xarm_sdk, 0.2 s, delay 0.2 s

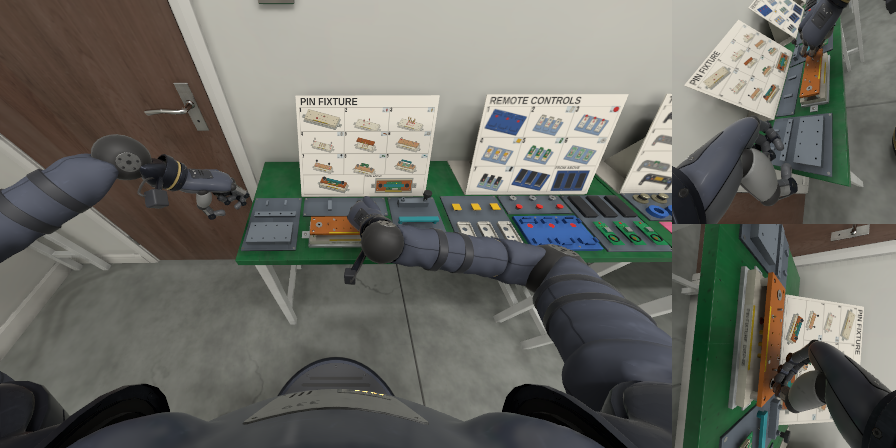R 500 -98 873, 48 -51 -71, 73 69 0, 4, tips 18 39 123, 23 51 122, 5 65 126, -10 43 56, -22 41 51. L 492 264 925, 0 -1 -100, -58 81 -1, 11, tips 18 -28 106, 17 -66 108, 7 -43 74, -10 -40 66, -21 -39 59. Base. Head 0 52. Camera 123 3 1347, 62 0 -79, 0 -100 0
right.set_servo_cartesian([500.0, -97.6, 873.5, -179.8, 44.5, 133.4])
right.set_gripper_position(35)
right.move_thumb(18.1, 39.1, 122.5)
right.move_index(23.0, 51.0, 122.1)
right.move_middle(4.6, 64.9, 125.7)
right.move_ring(-10.1, 43.4, 55.6)
right.move_little(-21.8, 41.3, 50.7)
left.set_servo_cartesian([491.5, 263.8, 925.3, -179.5, 0.0, -144.4])
left.set_gripper_position(101)
left.move_thumb(17.5, -28.1, 106.1)
left.move_index(17.4, -65.9, 108.3)
left.move_middle(6.5, -43.2, 74.1)
left.move_ring(-9.6, -40.1, 65.9)
left.move_little(-21.2, -38.9, 59.3)
base.move(0.0, 0.0, 0.0)
head.move(0.0, 52.0)

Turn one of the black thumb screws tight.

right.set_servo_cartesian([506.6, -106.5, 873.0, -179.8, 45.1, 132.7])
right.set_gripper_position(105)
right.move_thumb(17.7, 34.5, 122.7)
right.move_index(23.3, 55.6, 122.5)
right.move_middle(5.0, 69.5, 126.1)
right.move_ring(-10.2, 43.7, 55.4)
right.move_little(-21.4, 41.3, 50.7)
left.set_servo_cartesian([492.7, 261.9, 925.0, -179.7, 0.0, -144.4])
left.set_gripper_position(103)
left.move_thumb(17.4, -28.0, 106.1)
left.move_index(17.3, -65.9, 108.2)
left.move_middle(6.5, -43.3, 74.3)
left.move_ring(-9.7, -40.0, 65.8)
left.move_little(-21.1, -38.8, 59.0)
head.move(-0.1, 52.0)
